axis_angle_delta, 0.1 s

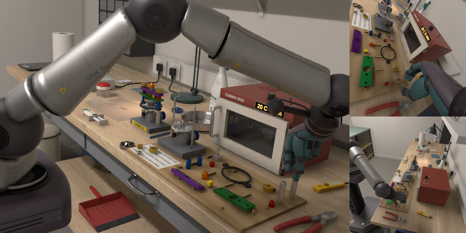R 589 -269 101, 0 0 -100, 64 77 0, 24, tips 15 27 124, 23 66 125, 6 66 125, -10 40 66, -21 39 60. Base. Camera -97 -702 456, 58 75 -31, 80 -59 7

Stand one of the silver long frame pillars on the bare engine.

position: -0.6 1.4 -1.6; gripper: 2.5; thumb: 0.0 0.0 0.0; index: 0.0 0.0 0.0; middle: 0.0 0.1 0.0; ring: 0.0 0.0 0.0; little: 0.0 0.0 0.0
base: 0.0 0.0 0.0
